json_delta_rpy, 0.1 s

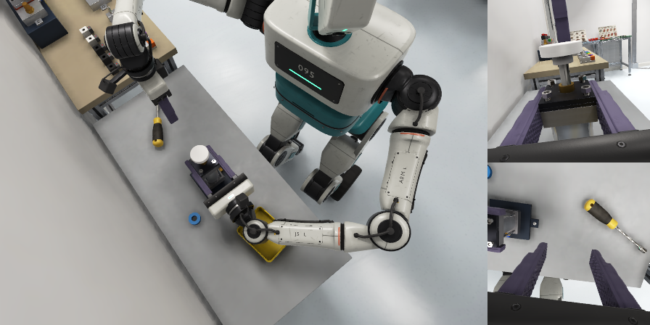R 426 -252 209, 0 0 -100, -21 -98 0, 66. L 456 -115 130, -20 -98 0, -98 20 0, 60. Base. Camera 592 265 961, -23 -31 -92, -66 75 -9

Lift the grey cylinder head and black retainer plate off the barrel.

{"left": {"position": {"x": 0.0, "y": 0.0, "z": 1.8}, "grip": 0.39}}
